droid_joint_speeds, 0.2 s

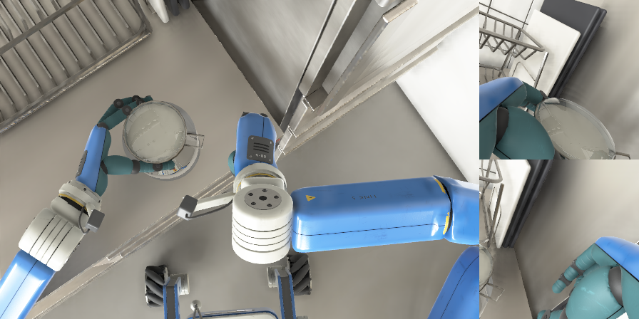R joints 92 55 -60 123 71 -99 105, 503 -46 288, 5 16 -99, 96 -30 0, 14, tips 15 26 124, 15 68 125, 6 43 74. L joints 14 37 -12 130 41 -53 85, 542 82 201, 24 -90 -36, -97 -26 0, 90, tips 16 6 125, 20 -99 126, 4 -100 126. Torso joints 642. Camera 380 -28 1341, 10 -2 -100, -8 -100 1

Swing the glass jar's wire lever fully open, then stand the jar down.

[0.00, 0.00, 0.00, 0.00, 0.00, 0.00, 0.00, 0.85, 0.000, 0.000, 0.000, 0.000, 0.000, 0.000, 0.000, 0.000, 0.000, 0.00, 0.01, 0.01, 0.02, 0.00, -0.01, 0.01, 0.02, 0.000, 0.018, -0.006, -0.001, -0.009, -0.005, 0.000, -0.021, -0.001, 0.000]
